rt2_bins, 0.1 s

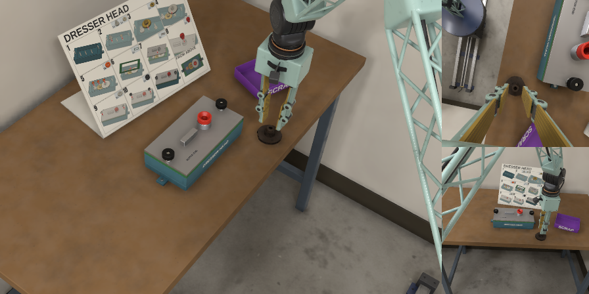R 704 -485 75, 0 0 -100, 99 10 0, 40. Camera 202 599 1249, 35 -57 -74, -81 -58 7

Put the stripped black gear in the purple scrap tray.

0 128 128 125 128 128 128 197
